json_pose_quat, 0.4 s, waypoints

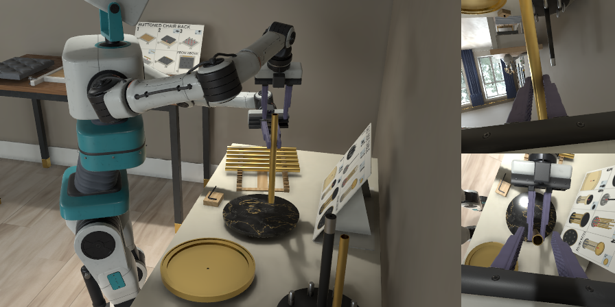R 517 -138 412, 7 28 -96, 97 -24 0, 50. L 516 -143 319, -17 -97 -18, 98 -18 0, 19. Base. Camera 62 -1467 930, 21 88 -42, 97 -23 0
{"right": {"position": [0.517, -0.138, 0.412], "rotation": [0.091, -0.778, -0.610, -0.115], "gripper": 0.050}, "left": {"position": [0.516, -0.143, 0.319], "rotation": [0.410, 0.590, 0.494, -0.490], "gripper": 0.019}, "base": [0.000, 0.000, 0.000]}

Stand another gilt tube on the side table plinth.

{"right": {"position": [0.518, -0.138, 0.412], "rotation": [0.091, -0.779, -0.610, -0.116], "gripper": 0.015}, "left": {"position": [0.516, -0.143, 0.348], "rotation": [0.413, 0.588, 0.493, -0.491], "gripper": 0.000}}
